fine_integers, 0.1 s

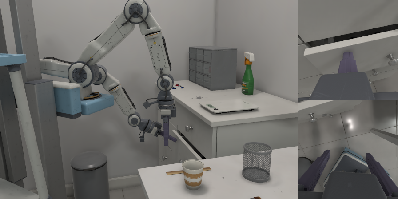R 426 -487 249, 0 0 -100, -90 -44 0, 80. L 690 -389 127, 49 -70 -52, -82 -58 0, 0. Camera -513 -1001 692, 82 52 -24, 53 -85 -3
42610,-48713,24879,26627,-16633,59,8000,68962,-38896,12697,21371,-11041,11998,0

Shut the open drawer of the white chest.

42629,-48739,24843,26631,-16647,27,7998,70494,-40480,12760,21299,-10894,12209,0
